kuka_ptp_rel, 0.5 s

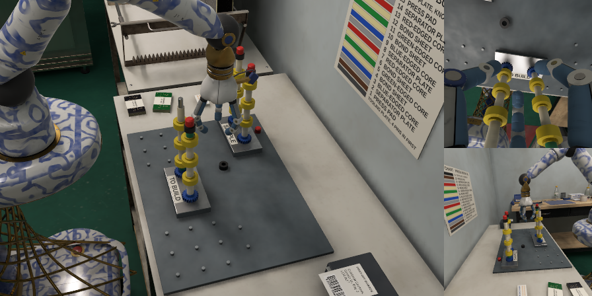R joints 33 31 34 100 -21 55 116, 520 -59 211, -1 0 -100, -28 -96 0, 50, tips 0 -33 146, 28 16 146, -29 17 146. Torso joints 509. Base. Camera 313 -898 913, 19 72 -67, 97 -22 4

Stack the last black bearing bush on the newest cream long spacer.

PTP_REL {A1 -10.01, A2 13.67, A3 -5.79, A4 -3.25, A5 -7.53, A6 -9.55, A7 9.32}
GRIP(49.8)
